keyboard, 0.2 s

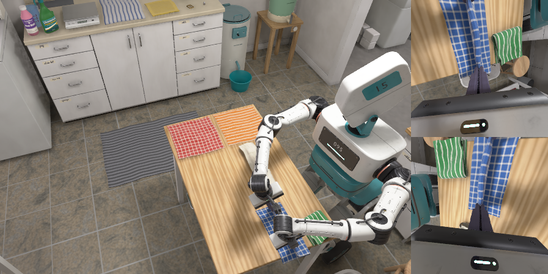R 300 1216 673, 37 92 13, -87 39 -31, 2. L 359 1215 507, 37 92 13, 87 -39 32, 2. Base. Camera 2077, 0 75 66, 100 -1 0

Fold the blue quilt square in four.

R> a6 f8 s2 k1 l1 x1 L> a6 f9 s3 i1 x1
